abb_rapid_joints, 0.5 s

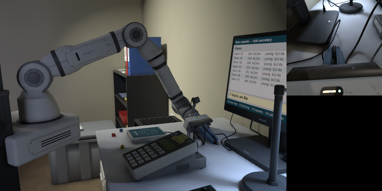R joints 43 63 88 -87 62 -32, 382 -572 14, -47 -77 -44, -85 52 0, 10. Torso joints 443. Camera -504 -784 351, 85 50 -18, 50 -87 -2
MoveAbsJ [43.2,63.5,87.7,-86.7,61.8,-32.4], vmax, fine, tool0;
g_MoveTo 10.0;
Set_torso [443.0];

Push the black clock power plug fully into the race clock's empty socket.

MoveAbsJ [45.3,56.0,91.2,-80.5,55.2,-40.2], vmax, fine, tool0;
g_MoveTo 0.0;
